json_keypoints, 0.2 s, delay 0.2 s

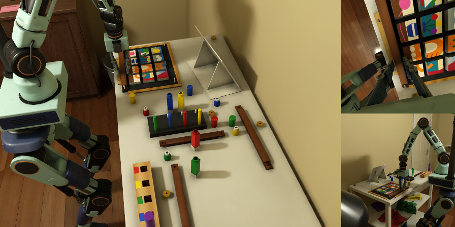R 318 238 842, 0 0 -100, 100 1 0, 32. Base. Camera 385 -901 1730, 8 68 -73, 99 -17 -4
{"arm": {"points": [318.6, 238.3, 961.8, 292.4, 237.6, 841.8, 344.6, 238.1, 841.7]}, "base": [0.0, 0.0, 0.000]}

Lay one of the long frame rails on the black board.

{"arm": {"points": [319.3, 238.3, 965.0, 294.9, 237.6, 845.1, 343.0, 238.1, 844.9]}, "base": [0.0, 0.3, 0.000]}
